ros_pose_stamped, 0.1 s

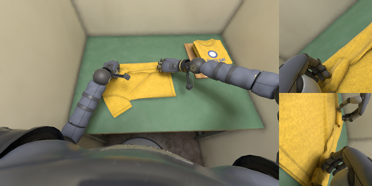R 602 -86 806, 61 7 -79, -12 99 0, 33, tips 15 23 124, 21 71 125, 4 71 125, -13 71 122, -27 73 109. L 526 198 810, 20 1 -98, -98 -7 -20, 33, tips 15 -23 124, 21 -71 125, 4 -71 125, -12 -72 122, -27 -74 109. Base. Head 8 63. Camera 113 8 1415, 45 6 -89, 13 -99 0
right_pose: {position: {x: 0.6017, y: -0.0857, z: 0.8063}, orientation: {x: -0.057, y: 0.944, z: 0.018, w: 0.325}}
right_gripper: {position: 0.0325}
right_thumb: {thumb_x: 0.0149, thumb_y: 0.0231, thumb_z: 0.1241}
right_index: {index_x: 0.0214, index_y: 0.0706, index_z: 0.1254}
right_middle: {middle_x: 0.0043, middle_y: 0.0707, middle_z: 0.1250}
right_ring: {ring_x: -0.0126, ring_y: 0.0710, ring_z: 0.1216}
right_little: {little_x: -0.0272, little_y: 0.0731, little_z: 0.1093}
left_pose: {position: {x: 0.5257, y: 0.1976, z: 0.8101}, orientation: {x: -0.727, y: 0.679, z: -0.069, w: 0.074}}
left_gripper: {position: 0.0333}
left_thumb: {thumb_x: 0.0147, thumb_y: -0.0230, thumb_z: 0.1243}
left_index: {index_x: 0.0210, index_y: -0.0713, index_z: 0.1250}
left_middle: {middle_x: 0.0038, middle_y: -0.0712, middle_z: 0.1250}
left_ring: {ring_x: -0.0124, ring_y: -0.0719, ring_z: 0.1216}
left_little: {little_x: -0.0272, little_y: -0.0737, little_z: 0.1092}
base: {forward: 0.0000, left: 0.0000, turn_left: 0.000}
head: {pan: 0.133, tilt: 1.103}

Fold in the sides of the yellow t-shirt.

right_pose: {position: {x: 0.5999, y: -0.0860, z: 0.8152}, orientation: {x: -0.057, y: 0.944, z: 0.018, w: 0.325}}
right_gripper: {position: 0.0338}
right_thumb: {thumb_x: 0.0150, thumb_y: 0.0224, thumb_z: 0.1240}
right_index: {index_x: 0.0214, index_y: 0.0712, index_z: 0.1254}
right_middle: {middle_x: 0.0043, middle_y: 0.0713, middle_z: 0.1250}
right_ring: {ring_x: -0.0126, ring_y: 0.0716, ring_z: 0.1216}
right_little: {little_x: -0.0271, little_y: 0.0738, little_z: 0.1093}
left_pose: {position: {x: 0.5258, y: 0.1976, z: 0.8189}, orientation: {x: -0.727, y: 0.679, z: -0.070, w: 0.074}}
left_gripper: {position: 0.0395}
left_thumb: {thumb_x: 0.0147, thumb_y: -0.0190, thumb_z: 0.1243}
left_index: {index_x: 0.0210, index_y: -0.0736, index_z: 0.1250}
left_middle: {middle_x: 0.0038, middle_y: -0.0740, middle_z: 0.1250}
left_ring: {ring_x: -0.0124, ring_y: -0.0742, ring_z: 0.1216}
left_little: {little_x: -0.0272, little_y: -0.0759, little_z: 0.1092}
